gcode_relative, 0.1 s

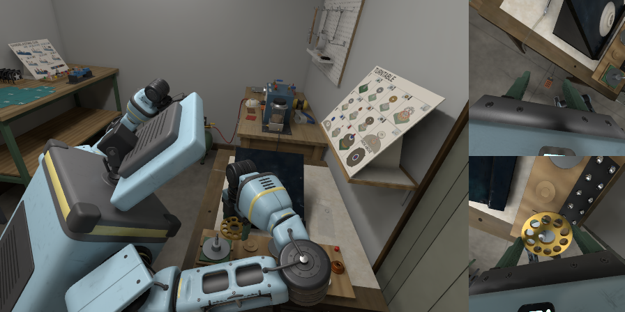R 436 -149 143, -1 0 -100, -7 -100 0, 94. L 484 272 280, 38 -19 -91, -42 -91 1, 65. Base. Camera 26 -569 756, 58 64 -51, 77 -63 8

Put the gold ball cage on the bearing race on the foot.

T1 G91 G1 X-13.1 Y9.6 Z-2.0 A0.1 B0.1 C0.4 S85.1
